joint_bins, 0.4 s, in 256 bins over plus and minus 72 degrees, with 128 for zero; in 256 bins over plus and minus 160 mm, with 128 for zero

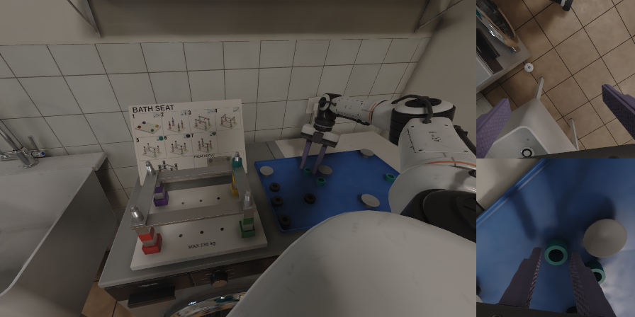R joints 89 83 -107 49 -69 85 46, 328 -677 36, -3 21 -98, -99 -14 0, 40. L joints 118 52 -90 107 -67 105 -93, 400 239 286, 0 0 -100, -48 88 0, 128. Torso joints 388. Base. Head -46 37. Camera 131 -62 521, 56 -57 -60, -72 -70 0

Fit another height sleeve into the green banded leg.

124 127 127 127 131 125 127 79 128 128 128 128 128 128 128 255 128 128 128 128 128 128
